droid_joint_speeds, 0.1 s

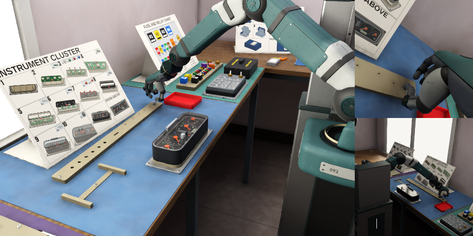R joints 110 48 80 10 0, -164 -670 31, -2 -6 -100, -33 -94 7, 10, tips 18 29 106, 18 65 108, 6 44 74. Torso joints 506. Base. Camera 864 -96 514, -82 -38 -43, -42 91 -1

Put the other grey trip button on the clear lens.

[-0.01, 0.13, -0.03, -0.09, 0.00, 0.89, 0.000, 0.000, 0.000, 0.000, 0.000, 0.000, 0.000, 0.000, 0.000, 0.001, 0.000, 0.000, 0.00]
